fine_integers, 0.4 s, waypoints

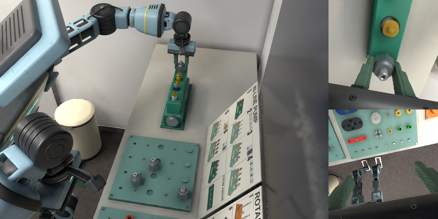R 424 -280 377, 0 0 -100, 0 -100 0, 110. L 546 571 130, 0 0 -100, -100 8 0, 33. Base. Camera 675 -589 982, -13 71 -69, 99 17 -1
42352,-27975,37747,31379,-30,2,11000,54609,57117,12960,-21330,23007,10,3268,0,0,0

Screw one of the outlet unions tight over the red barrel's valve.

42278,-28004,37792,31380,-33,17,11000,54404,57172,12960,-13000,28583,205,0,-1,9,0
